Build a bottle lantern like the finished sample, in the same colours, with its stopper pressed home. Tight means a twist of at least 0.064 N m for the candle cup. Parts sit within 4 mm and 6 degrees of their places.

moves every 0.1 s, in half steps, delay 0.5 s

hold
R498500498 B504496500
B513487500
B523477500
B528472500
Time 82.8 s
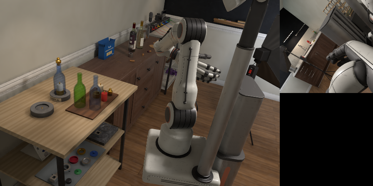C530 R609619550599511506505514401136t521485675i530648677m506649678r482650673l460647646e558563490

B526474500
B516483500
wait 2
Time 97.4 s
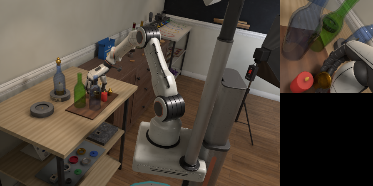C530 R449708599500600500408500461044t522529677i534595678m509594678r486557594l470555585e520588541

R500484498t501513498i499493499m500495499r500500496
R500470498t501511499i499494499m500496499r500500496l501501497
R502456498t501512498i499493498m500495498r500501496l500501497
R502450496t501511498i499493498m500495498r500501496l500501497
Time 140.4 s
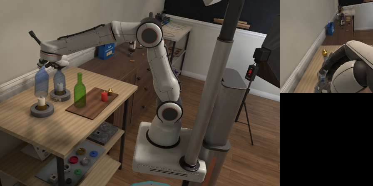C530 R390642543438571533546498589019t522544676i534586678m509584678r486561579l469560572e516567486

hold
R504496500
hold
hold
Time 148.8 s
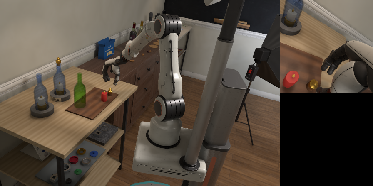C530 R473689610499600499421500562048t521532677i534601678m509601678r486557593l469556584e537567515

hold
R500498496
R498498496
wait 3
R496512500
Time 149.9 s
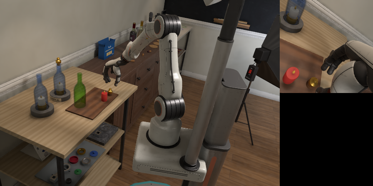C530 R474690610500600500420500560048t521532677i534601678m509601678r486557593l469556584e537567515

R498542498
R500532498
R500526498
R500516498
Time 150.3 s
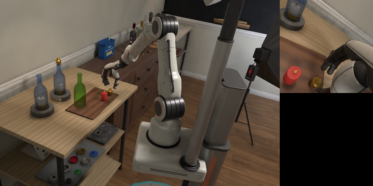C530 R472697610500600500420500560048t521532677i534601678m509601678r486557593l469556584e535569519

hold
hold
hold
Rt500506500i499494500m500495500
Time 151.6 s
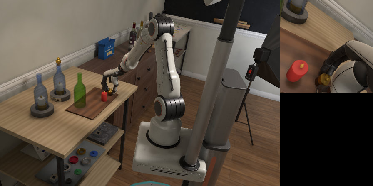C530 R471708610500600500420500560036t521538677i534594678m509596678r486557593l469556584e532573525

Rm500495500
Rt500504499i500497499m500500499
Rt501512498i499494499m500497498r500501499l501500499
Rt501520495i498490498m499494497r500500496l501501496
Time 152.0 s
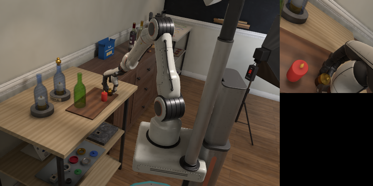C530 R471708610500600500420500560027t521540677i534588679m509589678r486557593l469556584e532573525

Rt502520495m499491497
Rt502518495i498490497r499500496l501501496
R500492498r499500496l501501497
R500480498m500493497r500500496l501501497
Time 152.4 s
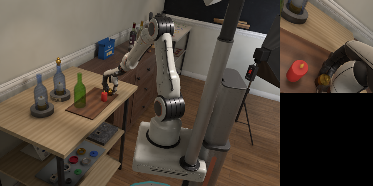C530 R471708610500600500420500560026t521538677i534586678m509585678r486557593l469556584e532573525

R500464500r500501496l500501497
R500452500r500501496l500501497
R502452498t502518495i498489496m500492496r500501496l500501497
R502458498t502521494i498488496m500491496r500501496l500501497
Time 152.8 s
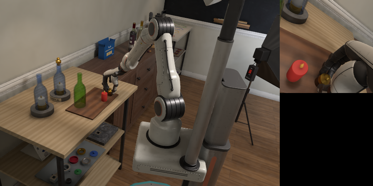C530 R471708610500600500420500560023t521541677i533585678m508584678r486557589l470557580e532573525

R500472498t502523493i498487495m500490495l500501497
Rt503525492m500490495r499502498
Ri498487495
Rt503525493r499502499
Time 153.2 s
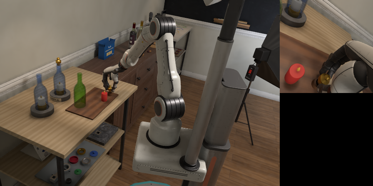C530 R471701610500600500420500560023t521541676i533585678m508585678r486558584l470558576e534571522

hold
R494492495t504535488i496481493m499484493
R483478490t505541484i496479492m498481491r500501500
R464462481t505542484i496477492m498480491
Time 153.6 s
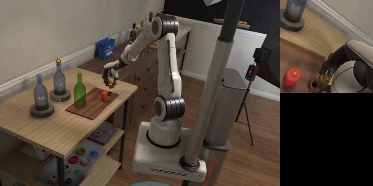C530 R471695610500600500420500560022t521541676i534585678m509584677r486559580l469559573e535569519

R442450473
R427440467i495477491
R419434467
R419430467
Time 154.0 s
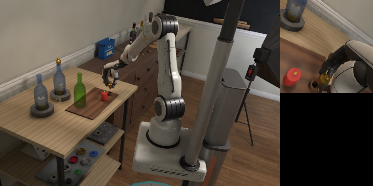C530 R471695610500600500420500560022t521541676i534585678m509584677r486560580l469559572e535569518

R418428469500502502500
R420426469
R423428467
R423430465
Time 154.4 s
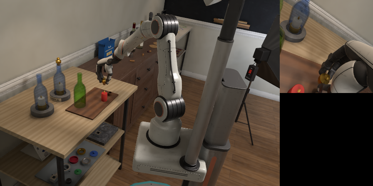C530 R461687606500600500420500560020t521542676i535584678m508583677r486561580l469559572e534567513

R421430463
R424434457t505542483i495477490m500483491
R422438451
R423446443
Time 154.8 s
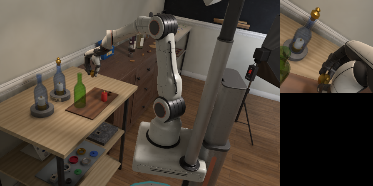C530 R443672599500600500421500561020t521542676i534584678m508583677r486561580l469559572e531566507

R423452437
R424458431
R426466427500498502500
R427472423
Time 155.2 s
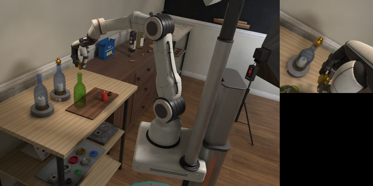C530 R426657591500600500421500561020t521542676i534584678m508583677r486561580l469559572e527566505

R427478421
R429484421
R434490426
R446496435
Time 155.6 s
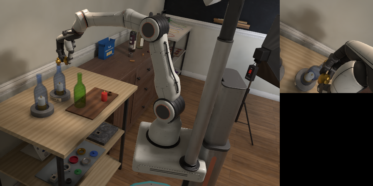C530 R409645578501600500421500561021t521542676i533585678m508583677r486561580l469559572e522568503

R462502452
R478504472t505541484i496475490m500483492
R493502489
hold
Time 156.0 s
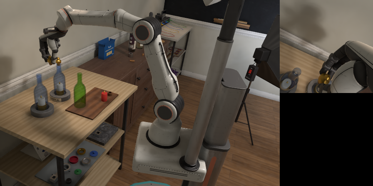C530 R390640559501600501421500561021t521542676i533585678m508583677r486561580l469559572e514570501

R504496502498500504500
hold
hold
R500516498
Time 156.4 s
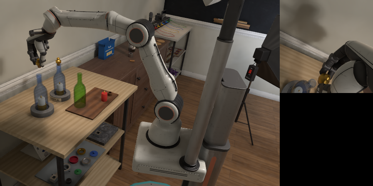C530 R381640548501600501421500561021t521542676i533585678m508583677r486561580l469559572e508573499

R498534498500500502500
R498544498
R500540498500500502500
R500530498t504539486i497476491m500484493r500501499
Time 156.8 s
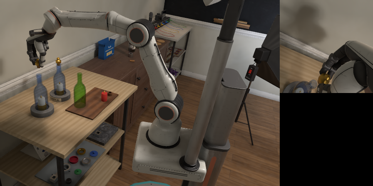C530 R380640548499600500421499561021t521542676i533585678m508583677r486561580l469559572e509572499

R502520500t503535488i497478491m500486494
R502508500t502531490i497480492m500488495
Rt503529491i495481493m499488495
R502498498i496482493
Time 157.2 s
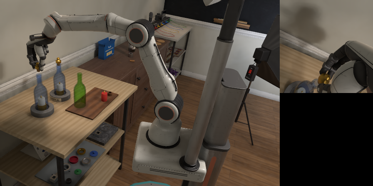C530 R380647548498600499421499561021t521542676i533585678m508583677r486561580l469559572e508573499

hold
hold
hold
R504498500
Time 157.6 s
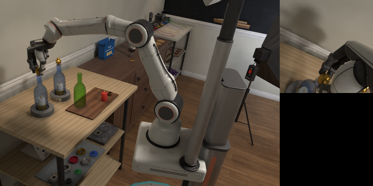C530 R380652548498600499421499561021t520542676i535584678m509583678r486561579l469559572e508573499

hold
R504496500
Rt505530490
hold
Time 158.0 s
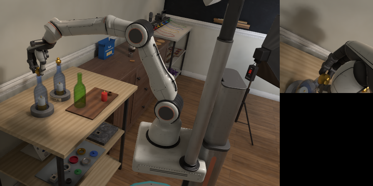C530 R380652548498600499421499561021t520541676i535584678m508583678r486561579l469559572e508573499

R502498500
R502502500
R502512500
R502518500
R502520500
R502518498t505530491i495481493m500489495
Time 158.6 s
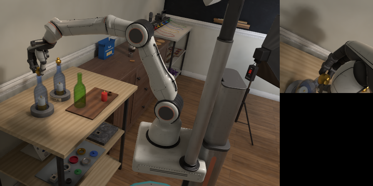C530 R380652548498600499421499561021t520541676i535584678m508583678r486561579l469559572e508573499

R504528498t506535488i495479491m500487494
R502532500t507539486i495477490m500485493
Rt506543483i496479492m499482491
R502524498
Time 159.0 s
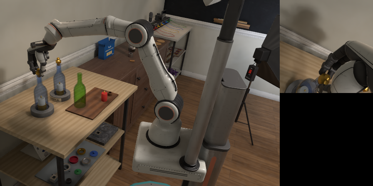C530 R380654548498600499421499561021t520541676i535584678m508583678r486561579l469559572e507573499

R502510498
R502498500
R502488500
R502482500
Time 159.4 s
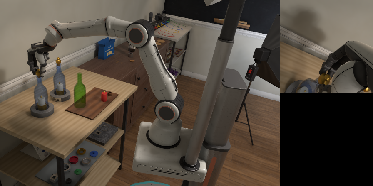C530 R380655548497600500421497561020t520541676i535583678m509582677r486561579l469559572e507573499

Rt505538486i495480492m500484492
Rt506542483i495478491m500482490
hold
hold
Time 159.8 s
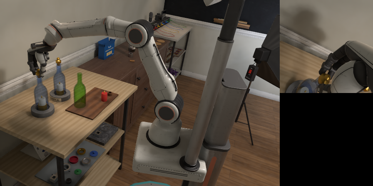C530 R380655548498600499421498561020t520542676i535584678m508583677r486561579l469559572e507573499

hold
R502504500t503522494i497489496m500490496
R502512500t500499500i499500500m500499500
R502510500i500501500m500501500
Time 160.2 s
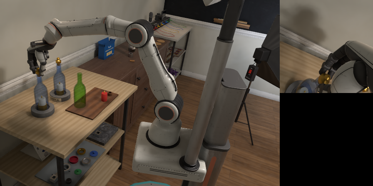C530 R380653548498600499421499561020t520542676i535584678m508583677r486561579l469559572e508573499

Rt500499500i500502500m500502500
Rt500499500i500502500m500502500
R502498498t500498500i500502500m500503500
R502484498t501494500i500510500m500511500r500498505l501498504
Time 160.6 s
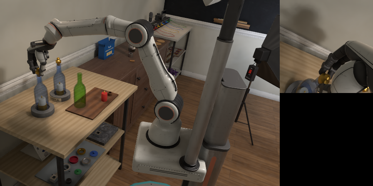C530 R380654548498600499421499561021t520542676i535584678m508583677r486561579l469559572e508573499

R502464498t501488500i499515500m500516500l500498504
R506440499t501486499i499516499m501516500r500497510l501497508
R514428497t501493500i499510500r500499506l500499505
R531428491t501500500r500500505l500500505
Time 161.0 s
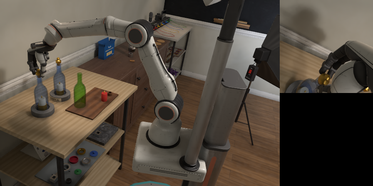C530 R380655548498600499421499561027t520539677i535587678m508586678r486561579l469559572e507573499

R546438482r500500503l500500502
R556444479t500502500r500500503l501500502
R556450479l501500502
R548460482r500499502l501500502
